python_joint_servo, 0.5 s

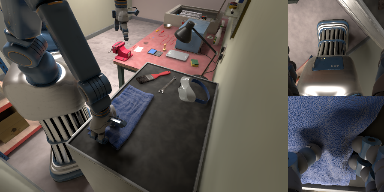R joints 23 21 -39 116 10 31 72, 254 -503 25, 4 4 -100, -74 -67 -5, 38, tips 0 -31 116, 15 29 117, -15 29 118. L joints -37 37 -3 85 -15 70 132, 443 -61 223, 0 0 -100, 0 -100 0, 115, tips 0 72 116, 15 -71 117, -15 -71 117. Torso joints 259. Camera 248 -847 510, 29 67 -68, 93 -36 5
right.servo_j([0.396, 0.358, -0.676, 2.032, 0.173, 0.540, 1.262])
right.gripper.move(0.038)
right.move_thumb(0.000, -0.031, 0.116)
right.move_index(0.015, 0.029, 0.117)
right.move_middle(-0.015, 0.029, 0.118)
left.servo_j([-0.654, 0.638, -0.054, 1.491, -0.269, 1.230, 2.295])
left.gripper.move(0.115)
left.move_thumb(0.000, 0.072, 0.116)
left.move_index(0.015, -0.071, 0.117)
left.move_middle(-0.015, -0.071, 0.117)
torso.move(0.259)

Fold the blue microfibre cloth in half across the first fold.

right.servo_j([0.377, 0.365, -0.676, 2.034, 0.172, 0.537, 1.282])
right.gripper.move(0.020)
right.move_thumb(0.000, -0.022, 0.116)
right.move_index(0.015, 0.020, 0.117)
right.move_middle(-0.015, 0.019, 0.117)
left.servo_j([-0.654, 0.639, -0.054, 1.489, -0.269, 1.231, 2.296])
